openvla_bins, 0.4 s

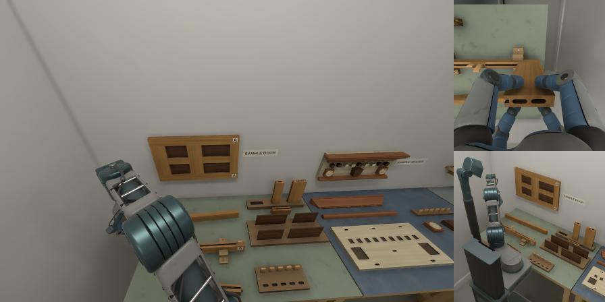R -338 293 589, 0 86 52, -75 -34 57, 35, tips 0 -26 156, 26 0 157, 0 28 157, -28 0 157. Base. Camera 785, 0 -86 -52

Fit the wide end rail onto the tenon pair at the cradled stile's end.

128 118 122 128 128 128 113 128 115 129 141 128 129 128 140 129 116 128 129 128 128 128
